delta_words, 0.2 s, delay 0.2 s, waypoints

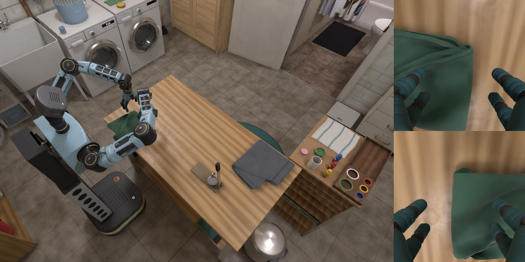R -311 1208 940, -4 100 -3, -70 -5 -72, 82, tips 19 -49 131, 19 49 131, -19 49 131, -19 -49 131. L -439 1208 1049, -3 100 -4, 70 5 72, 82, tips 19 49 131, 19 -49 131, -19 -49 131, -19 49 131. Base. Camera 1334, 0 82 57, 100 -1 0

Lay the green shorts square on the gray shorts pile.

R left 1 down 16 near 2 close 15t500508501i500488501m500488501r500512501 L right 7 down 16 close 17t500493500i500511500m500511500r500489500 B500500500
